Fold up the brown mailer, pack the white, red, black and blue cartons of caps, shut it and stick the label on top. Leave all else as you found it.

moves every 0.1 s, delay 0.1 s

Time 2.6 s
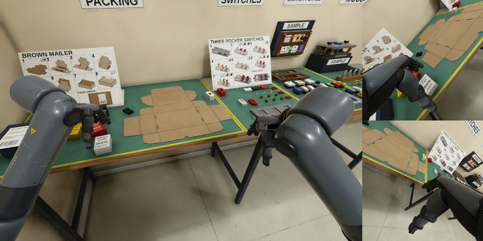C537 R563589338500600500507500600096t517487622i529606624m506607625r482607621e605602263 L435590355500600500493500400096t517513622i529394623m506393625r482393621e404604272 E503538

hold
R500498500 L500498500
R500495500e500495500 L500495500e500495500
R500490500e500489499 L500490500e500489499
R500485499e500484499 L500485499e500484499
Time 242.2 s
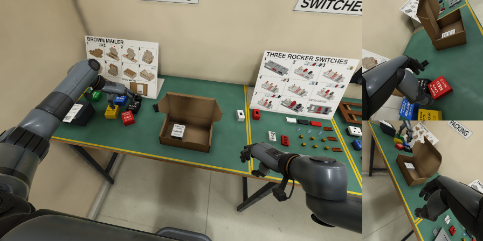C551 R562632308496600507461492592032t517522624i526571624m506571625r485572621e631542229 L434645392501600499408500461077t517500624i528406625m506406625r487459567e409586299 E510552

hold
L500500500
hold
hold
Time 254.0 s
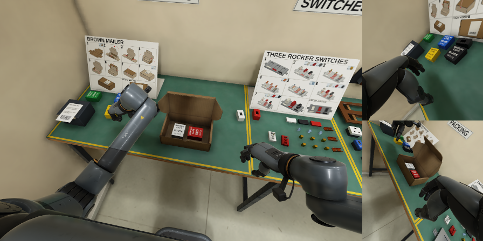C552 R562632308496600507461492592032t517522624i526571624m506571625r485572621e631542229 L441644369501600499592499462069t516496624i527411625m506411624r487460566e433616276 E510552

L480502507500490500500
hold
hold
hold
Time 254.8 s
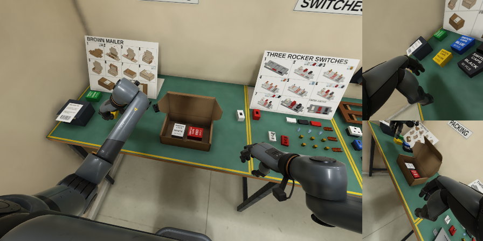C551 R562632308496600507461492592032t517522624i526571624m506571625r485572621e631542229 L432645372501600499597499477069t516496624i527411625m506411624r487460566e434614280 E510552

B541500500
B549500501
B551500501
L500500501 B547500501
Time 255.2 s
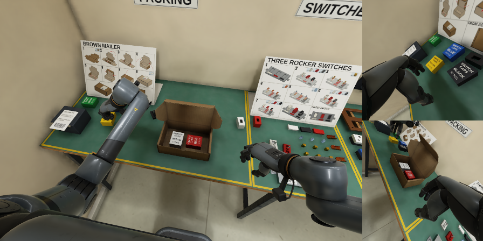C551 R562632309496600507461492592032t517522624i526571624m506571625r485572621e631542229 L432645372501600499597499477069t516496624i527411625m506411624r487460566e434614281 E510552

B536500500
L499497495501500500500 B521500500
hold
hold
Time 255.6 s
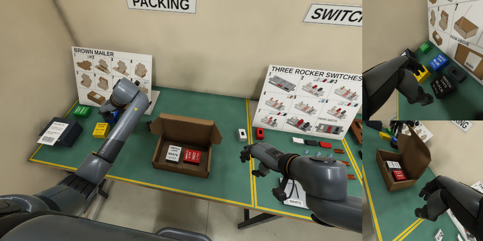C552 R562632308496600507461492592032t517522624i526571624m506571625r485572621e631542227 L432646371500600499597499477069t516496624i527411625m506411624r487460566e434614279 E510552

hold
hold
hold
hold
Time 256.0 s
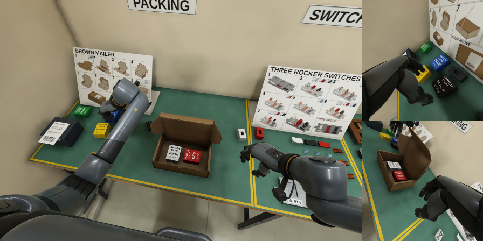C551 R562632309496600507461492592032t517522624i526571624m506571625r485572621e631542230 L432645372500600500597500477069t516496624i527411625m506411624r487460566e434615281 E510552

hold
hold
L502510503
L504522507
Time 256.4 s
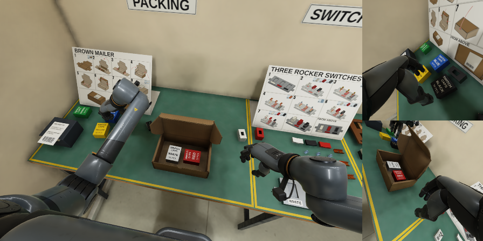C551 R562632308496600507461492592032t517522624i526571624m506571625r485572621e631542229 L432645372500600499597499477069t516496624i527411625m506411624r487460566e434614280 E510552

L505527508
L504526507501501500500
L502523505
L501522502
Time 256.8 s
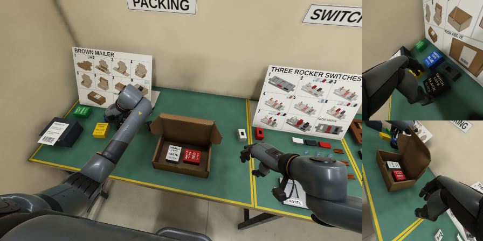C552 R562632308496600507461492592032t517522624i526571624m506571625r485572621e631542228 L434656375500600500597500476069t516496624i527411625m506411624r487460566e436614281 E510552

L500521500
L500520500
L500513500
hold
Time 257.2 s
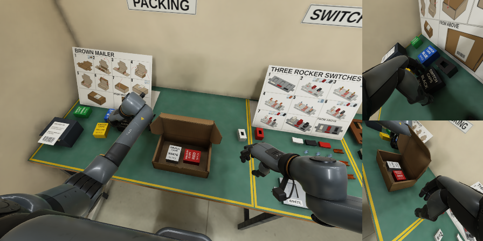C551 R562632308496600507461492592032t517522624i526571624m506571625r485572621e631542229 L434665376500600500597500476069t516496624i527411625m506411624r487460566e437615281 E510552

hold
hold
hold
Lt500497500i500504500m500503500
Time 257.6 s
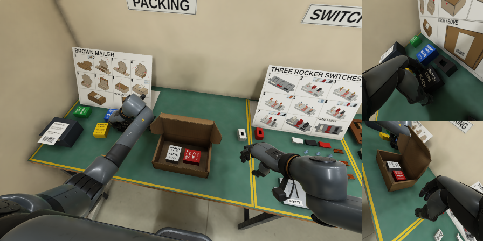C551 R562632308496600507461492592032t517522624i526571624m506571625r485572621e631542229 L434666376500600500597500476069t516496624i527411625m506411624r487460566e438615281 E510552

Lt500495500i499506500m500505500
Lt500495500m500505500
Lt500495500i499505500m500505500
Lt500496500i499505500m500505500
Lt500496500i500505500m500505500
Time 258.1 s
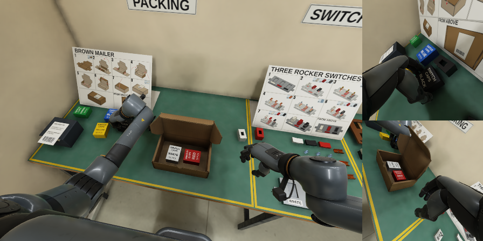C552 R562632308496600507461492592032t517522624i526571624m506571625r485572621e631542229 L434666376500600500597500476057t517491624i527418625m506416624r487460566e438615281 E510552

Lt500496500i500505500m500505500
Lt500501500i500499500m500505500
Lt500497500i500501500m500501500
Lt501492500i500503500m500501500r500499498
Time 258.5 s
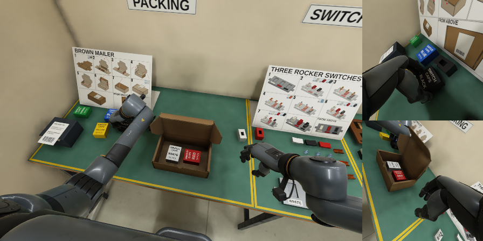C552 R562632308496600507461492592032t517522624i526571624m506571625r485572621e631542229 L434666376500600500597500476053t516490624i527420625m506421625r487460566e438615281 E510552

Lt501487499i500505500m500503499r500500497
Lt501489499r500500497
Lt501489499i499507499m500506499r500500497
Lr500500497
Lr500500497
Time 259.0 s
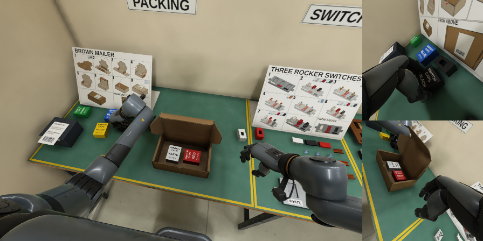C552 R562632308496600507461492592032t517522624i526571624m506571625r485572621e631542229 L434666376500600500597500476050t517487624i526421625m506421625r487460563e438615281 E510552

Lt500489499r500500497
hold
L500497500r500499498
L500481500
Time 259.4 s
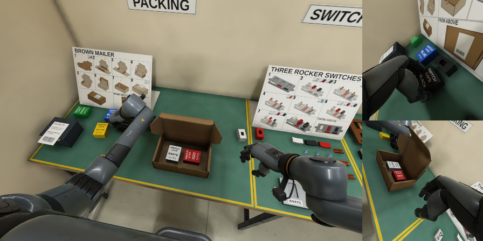C552 R562632308496600507461492592032t517522624i526571624m506571625r485572621e631542229 L434666376500600500597500476050t516488624i526422625m506421625r487460559e438615281 E510552

L500465500
L502459495500503500500t501489499r500499498e491499498
L504462489500507501500
L506467482500511501500
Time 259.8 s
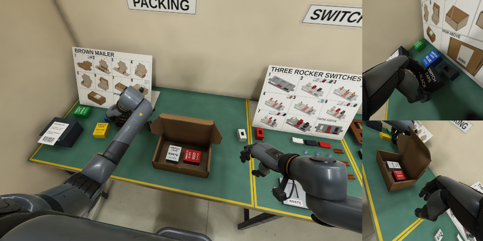C552 R562632308496600507461492592032t517522624i526571624m506571625r485572621e631542229 L434654375500600501597500474050t516488624i526422625m506421625r487459558e436615280 E510552

L508474475499515500500
L510482469499518500500
L511489466500518500500
L512495464500518500500e481503462
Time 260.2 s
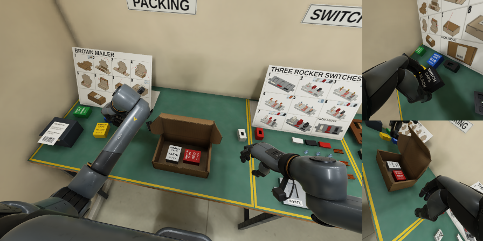C552 R562632308496600507461492592032t517522624i526571624m506571625r485572621e631542229 L438642364500600500589500454050t516488624i526422625m506421625r487458556e430617270 E510552

L513498463499519500500
L513499462499519500500
L514499463500518499500
L518499466500518499500
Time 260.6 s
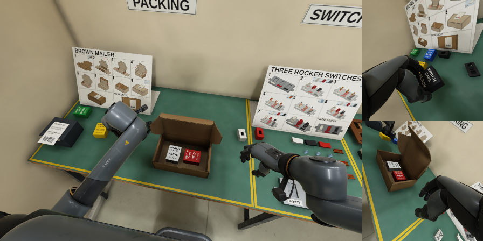C552 R562632308496600507461492592032t517522624i526571624m506571625r485572621e631542229 L443641348499600500573501432050t516488624i526422625m506421625r487458556e422618253 E510552

L522499469499519500500
L526500473499519500500e485491479
L530501476500518500500e487492485
L532501477500518500500e490493488
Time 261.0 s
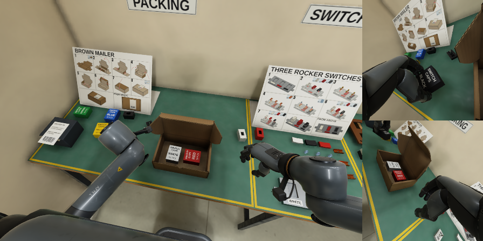C551 R562632308496600507461492592032t517522624i526571624m506571625r485572621e631542229 L452640334500600500551500414050t516488624i526422625m506421625r487458556e415615240 E510552

L533500477499519500500e492494491
L533501480499519499500e493495496
L534502486500519499500e495497502
L535504496500518500500e499501512
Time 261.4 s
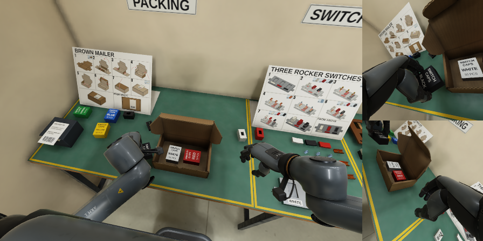C551 R562632308496600507461492592032t517522624i526571624m506571625r485572621e631542229 L468641324500600500522500402050t516488624i526422625m506421625r487458556e411612237 E510552

L536505505500518500500
L536507511499519499500
L536508514499518499500
L530512516500515499500
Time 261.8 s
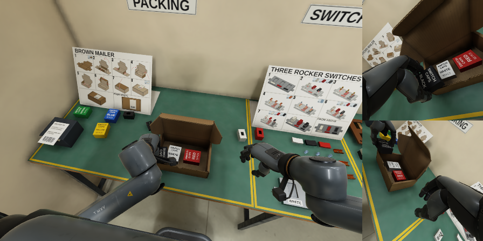C552 R562632308496600507461492592032t517522624i526571624m506571625r485572621e631542229 L482643325500600500497500400050t516488624i526422625m506421625r487458556e412613244 E510552

L523517518500511499500
L515522518500506499500
L508524517
L503523513
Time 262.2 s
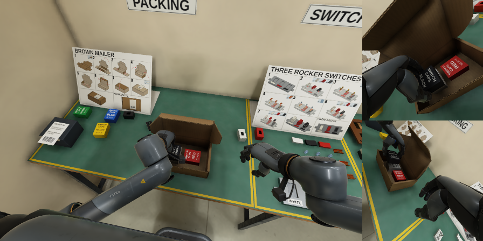C552 R562632308496600507461492592032t517522624i526571624m506571625r485572621e631542229 L492650332500600500480500402050t516488624i526422625m506421625r487458556e416615254 E510552

L501519507500500500500
L500512502
hold
Lt502488499i500505500r500499500
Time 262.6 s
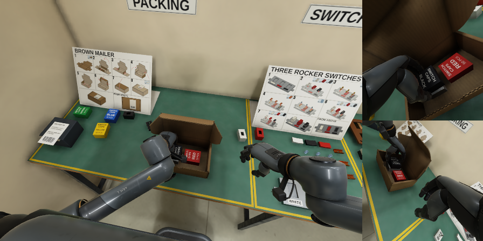C551 R562632308496600507461492592032t517522624i526571624m506571625r485572621e631542229 L494658336500600500480500402050t516488623i526422624m506421625r487458556e418616255 E510552

L499503500500500500500
hold
L500500500
hold
hold
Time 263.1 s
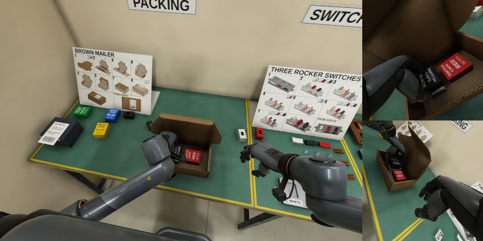C551 R562632308496600507461492592032t517522624i526571624m506571625r485572621e631543229 L494658336500600500479500402050t516488623i526422625m506421625r486457556e418616256 E510552

hold
Re500497502 L500500500
hold
hold
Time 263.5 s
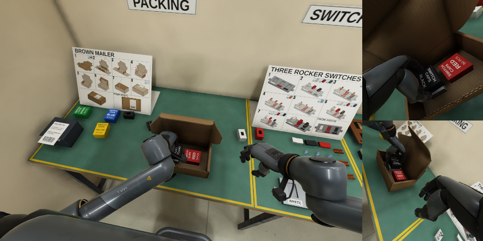C551 R562632308496600507461492592032t517522624i526571624m506571625r485572621e631542229 L494658336500600500480500402050t517488623i526422625m506421625r486457556e418616256 E510552

hold
Lt501489499
Lt501495500i500503500m500502500
Lt500501500i500499500m500499500
hold
Lt500501500i500498500m500498500
Lt500502500i500498500m500498500
Lt500503500i500497500m500497500
Lt500507500i501492500m500492500r500502504
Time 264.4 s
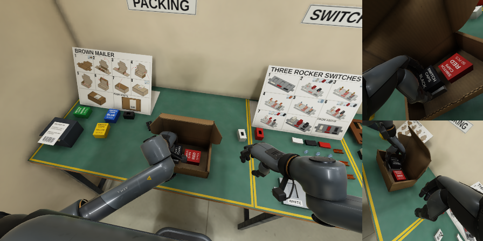C552 R562632308496600507461492592032t517522624i526571624m506571625r485572621e631542229 L494658336500600500480500402056t517491624i527419625m506419625r486457556e418616255 E510552

Lt500505500r500503506
Lt500503500r500502507
Lr500500506
L499499500r500500504
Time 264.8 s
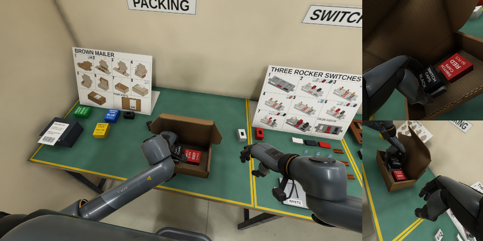C552 R562632308496600507461492592032t517522624i526571624m506571625r485572621e631542229 L494658336500600500480500402068t517496624i527411625m506411625r487460564e418616255 E510552

L499497499
L498488495t500499500r500500501
L497476490r500500501
L491471484500498499500
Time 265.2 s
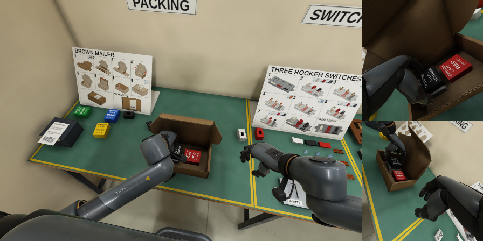C552 R562632308496600507461492592032t517522624i526571624m506571625r485572621e631542229 L493654334500600500480500402068t517496624i527411625m506411625r487460566e418616255 E510552

L483473479501494499500
L474479479502489498500
L465486482502485497500
L460491487503483496500
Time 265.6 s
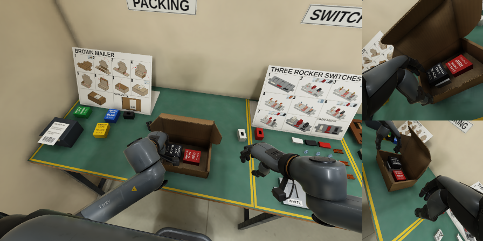C551 R562632308496600507461492592032t517522624i526571624m506571625r485572621e631542229 L484643327503600502492503400068t517496624i527411625m506411625r487460567e413614246 E510552

L459494492503483496500e486486465
L460496501503482496500e491489474
L461498511503482496500
L462500518503481496500
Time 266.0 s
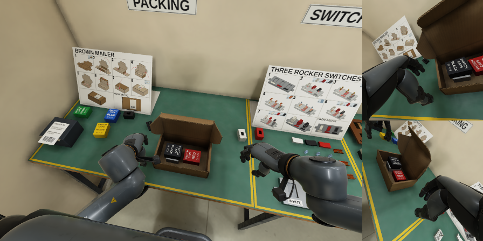C551 R562632308496600507461492592032t517522624i526571624m506571625r485572621e631542229 L465641326509599509521507403068t517496624i527411625m506411625r487460567e408608230 E510552

L462500522503481496500
L463500524503482496500
L464501525504482496500e507506506
L466501527504481497500
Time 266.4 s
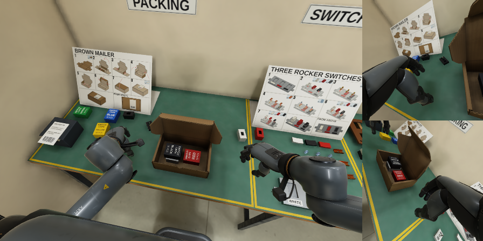C552 R562632308496600507461492592032t517522624i526571624m506571625r485572621e631542229 L451641335512598515545508411068t517496624i527411625m506411625r487460567e410609228 E510552

L468501529503481497500
L472502532503482496500
L474503534504482496500
L475504535504482496500e513510530
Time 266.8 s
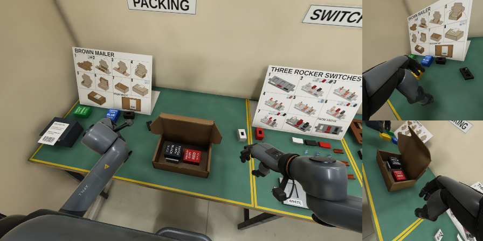C552 R562632308496600507461492592032t517522624i526571624m506571625r485572621e631542229 L438642349513596523568508427068t517496624i527411625m506411625r487460567e415614235 E510552

L476504535503481496500e512508533
L476503535503481496500
L475503536504482496500
L475504536504482496500
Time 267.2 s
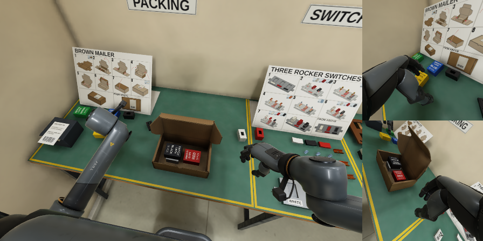C552 R562632308496600507461492592032t517522624i526571624m506571625r485572621e631542229 L427643365512594531586506449068t517496624i527411625m506411625r487460567e421618249 E510552

L476504535503482496500
L476503535503482496500
L476503535504482496500
L482502526503486497500
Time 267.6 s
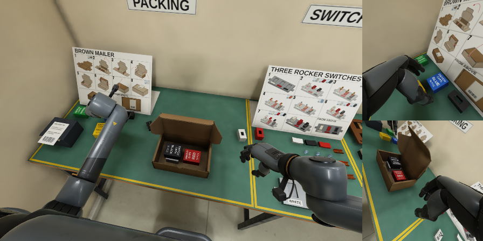C552 R562632308496600507461492592032t517522624i526571624m506571625r485572621e631542229 L415645383509592539597500478068t517495624i527411625m506411625r487460567e429617269 E510552

hold
L499499501
L500499499
hold
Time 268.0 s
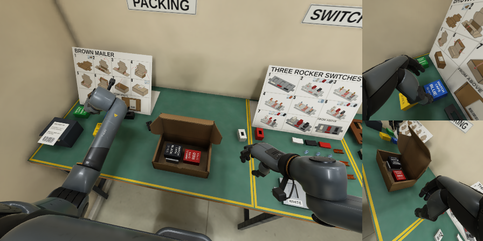C552 R562632308496600507461492592032t517522624i526571624m506571625r485572621e631542229 L413645386507591540599500483068t517495624i527411625m506411625r487460567e430616273 E510552

L500508503
L501519508500499500500e500498506
L501525510
L500525510500499500500
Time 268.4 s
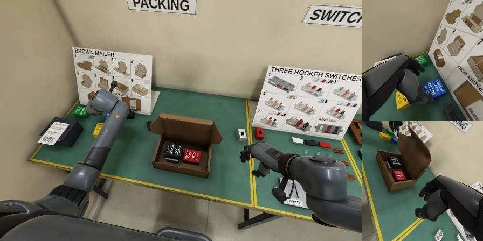C552 R562632308496600507461492592032t517522624i526571624m506571625r485572621e631542229 L413652389507591540599500484068t517495624i527411625m506411625r487460567e430616275 E510552

L500525507500499500500
L501523504
L500522501
L500521500
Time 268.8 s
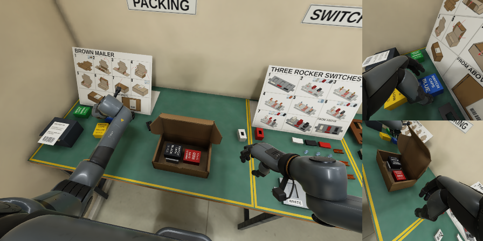C552 R562632308496600507461492592032t517522624i526571624m506571625r485572621e631542229 L413661391506591540599500485068t517495624i527411625m506411625r487460567e431615277 E510552

L500515500
L500507500
hold
hold
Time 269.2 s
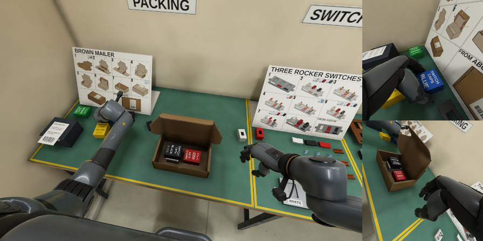C552 R562632308496600507461492592032t517522624i526571624m506571625r485572621e631542229 L413666391506591540599500485068t517495624i527411625m506411625r487460567e432615278 E510552

Lm500501500
Lt500495500i500504500m500505500
hold
Lt500495500i500504500m500505500
Lt500495500i500504500m500505500
Li500504500m500505500
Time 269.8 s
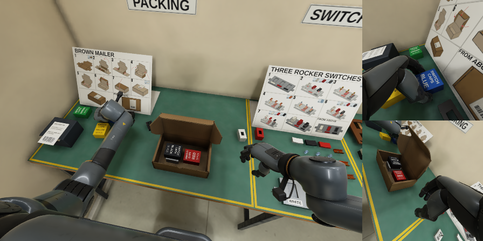C552 R562632308496600507461492592032t517522624i526571624m506571625r485572621e631542229 L413666391506591540599500485059t517491624i527415625m506416625r487460567e432615278 E510552

Lt500496500i500505500m500505500
Lt500501500i500505500m500500499
Li500505500m500499500
Lt500498500i500501500m500501500
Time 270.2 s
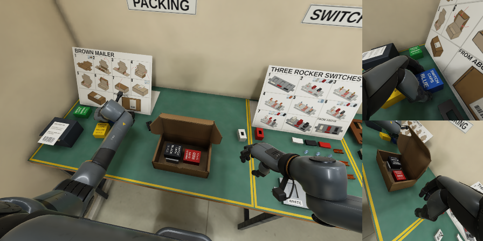C552 R562632308496600507461492592032t517522624i526571624m506571625r485572621e631542229 L413666391506591540599500485053t517490624i526421625m506419624r487460567e432615278 E510552

Lt501493500i500501500m500504500r500500499
Lt501488499i500503499m500506499r500500497
Lt501488499i500504499
Li500506499m500506499r500500497
